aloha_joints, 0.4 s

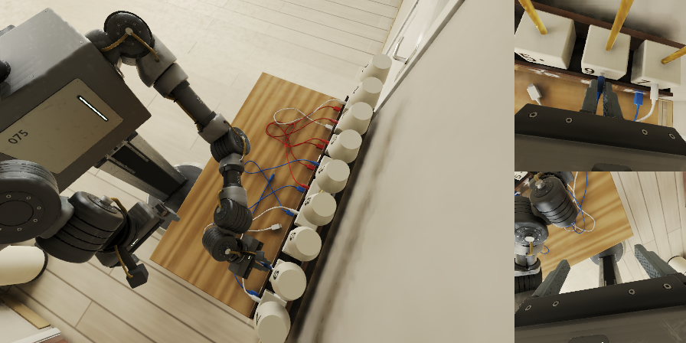R joints 124 6 -101 102 -75 32 -172, 456 -32 1210, 0 0 -100, 0 -100 0, 110. L joints 48 6 -49 77 -39 -84 -82, 681 81 937, 62 17 -77, 27 -96 0, 11. Torso joints 825. Camera 668 110 1728, -26 23 -94, 74 67 -4
[0.831, 0.101, -0.849, 1.339, -0.678, -1.467, -1.432, 0.10, 2.172, 0.097, -1.767, 1.783, -1.305, 0.556, -3.010, 1.00, 0.825]

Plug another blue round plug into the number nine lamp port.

[0.860, 0.103, -0.868, 1.288, -0.663, -1.424, -1.437, 0.00, 2.171, 0.095, -1.771, 1.775, -1.305, 0.557, -3.017, 1.00, 0.825]
